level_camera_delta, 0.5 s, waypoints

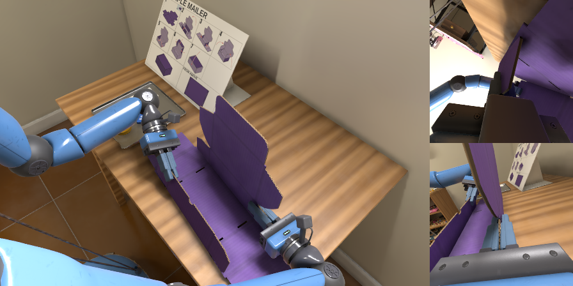R 97 693 372, -56 11 82, 83 5 55, 6. L -119 702 469, 35 44 -83, 78 36 52, 6. Base. Camera 774, 0 77 64, 100 0 0

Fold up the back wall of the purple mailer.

R496517499502499495494 L474508481536499445494 B500500500
